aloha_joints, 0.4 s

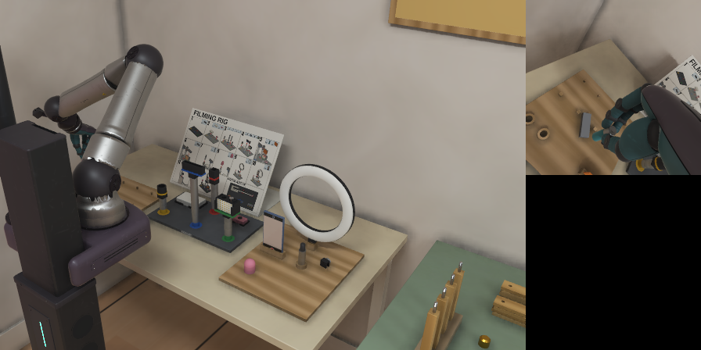R joints -16 50 68 110 84 -67 -70, 329 414 962, 0 1 -100, 96 30 1, 6, tips 15 35 124, 24 55 125, 7 57 126, -10 43 56, -22 42 51. Torso joints 703. Base. Camera -679 -1016 1781, 72 50 -47, 58 -81 2
[-0.280, 0.877, 1.181, 1.923, 1.465, -1.175, -1.218, 0.06, 0.015, 0.035, 0.124, 0.024, 0.055, 0.125, 0.007, 0.057, 0.126, -0.010, 0.043, 0.056, -0.022, 0.042, 0.051, 0.703, 0.000, 0.000, 0.000]

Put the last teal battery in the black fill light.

[0.150, 0.669, 1.405, 2.105, 1.621, -1.082, -1.362, 0.00, 0.017, 0.049, 0.119, 0.022, 0.050, 0.123, 0.005, 0.049, 0.122, -0.011, 0.042, 0.056, -0.022, 0.042, 0.051, 0.703, 0.000, 0.000, 0.000]
